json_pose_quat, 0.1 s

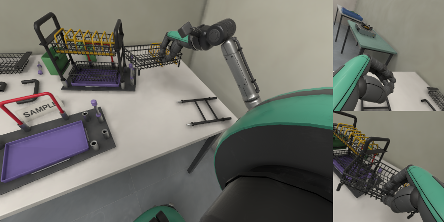R 510 -385 224, 34 20 -92, 94 -15 32, 0, tips 14 41 124, 24 54 126, 6 55 125, -10 43 56, -21 39 53. L 514 390 259, 89 -27 -37, -35 -92 -19, 0, tips 16 -45 121, 24 -54 125, 6 -52 124, -9 -40 58, -21 -37 54. Base. Head -40 40. Camera 143 -55 482, 46 -49 -74, -63 -77 12
{"right": {"position": [0.510, -0.385, 0.224], "rotation": [0.040, 0.731, 0.652, 0.198], "gripper": 0.000, "thumb": [0.014, 0.041, 0.124], "index": [0.024, 0.054, 0.126], "middle": [0.006, 0.055, 0.125], "ring": [-0.010, 0.043, 0.056], "little": [-0.021, 0.039, 0.053]}, "left": {"position": [0.514, 0.390, 0.259], "rotation": [0.025, 0.803, -0.203, 0.560], "gripper": 0.000, "thumb": [0.016, -0.045, 0.121], "index": [0.024, -0.054, 0.125], "middle": [0.006, -0.052, 0.124], "ring": [-0.009, -0.040, 0.058], "little": [-0.021, -0.037, 0.054]}, "base": [0.000, 0.000, 0.000], "head": [-0.700, 0.700]}

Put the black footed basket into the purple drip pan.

{"right": {"position": [0.498, -0.328, 0.219], "rotation": [0.025, 0.715, 0.669, 0.199], "thumb": [0.018, 0.061, 0.115], "index": [0.021, 0.042, 0.121], "middle": [0.005, 0.045, 0.120], "little": [-0.020, 0.038, 0.054]}, "left": {"thumb": [0.016, -0.048, 0.120], "index": [0.023, -0.053, 0.125], "middle": [0.005, -0.050, 0.123], "ring": [-0.010, -0.041, 0.058], "little": [-0.020, -0.037, 0.054]}}
